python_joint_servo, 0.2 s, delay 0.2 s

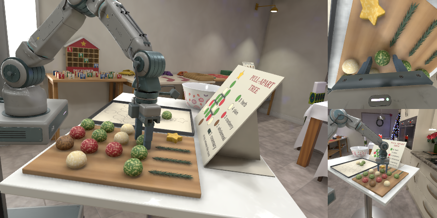R joints 19 39 -27 93 20 54 -69, 492 -341 32, -1 0 -100, 27 -96 0, 60. Torso joints 508. Base. Camera 412 -912 303, 22 93 -28, 97 -20 10
arm.servo_j([0.338, 0.673, -0.472, 1.618, 0.349, 0.938, -1.200])
arm.gripper.move(0.060)
torso.move(0.508)
base.move(0.000, 0.000, 0.000)

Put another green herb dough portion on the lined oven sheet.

arm.servo_j([0.338, 0.674, -0.471, 1.619, 0.350, 0.936, -1.201])
arm.gripper.move(0.040)
